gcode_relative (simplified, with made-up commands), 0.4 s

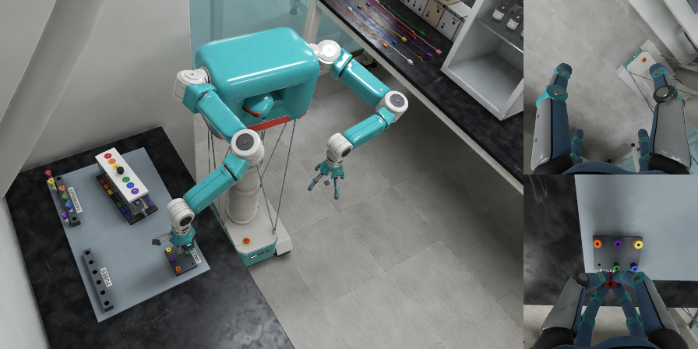R 423 -452 118, 0 -1 -100, -77 63 -1, 10, tips 0 -12 123, 11 0 123, 0 12 123, -12 0 123. L 394 139 152, 0 0 -100, 0 -100 0, 126, tips 0 73 123, 73 0 123, 0 -73 123, -73 0 123. Base. Camera 1141 -642 1483, -52 33 -79, 44 89 9

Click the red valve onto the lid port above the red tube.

T1 G91 G1 X-86.5 Y-23.4 Z23.2 A0.4 B-0.1 C1.6 S0.0
